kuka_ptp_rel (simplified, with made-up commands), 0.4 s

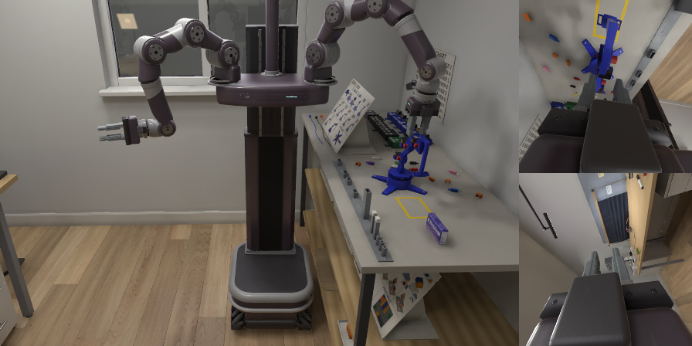R joints 51 58 37 99 18 -103 99, 303 -601 250, 35 -94 0, 8 3 -100, 26. L joints 45 26 38 76 -9 48 -34, 323 488 259, -19 -1 -98, 7 -100 0, 34. Torso joints 860. Base. Camera 1657 -36 725, -91 -1 -42, -1 100 -1

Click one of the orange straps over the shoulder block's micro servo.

R: PTP_REL {A1 -0.23, A2 -0.03, A3 -0.01, A4 0.01, A5 0.23, A6 0.03, A7 -0.02}
L: PTP_REL {A1 0.57, A2 -15.65, A3 7.73, A4 16.69, A5 7.50, A6 -11.29, A7 9.86}
